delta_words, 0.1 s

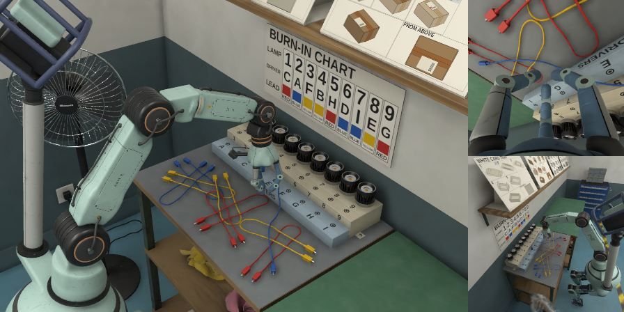R 96 1042 1324, 9 98 -15, 61 6 79, 19, tips 0 -18 147, 16 9 147, -15 9 146. Base. Camera 1161, 0 57 82, 100 0 0

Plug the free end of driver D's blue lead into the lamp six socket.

R right 3 down 5 near 36 tipnear 6 ccw 5 tipleft 4 open 1t500500500i500500500m500500500 B500500500
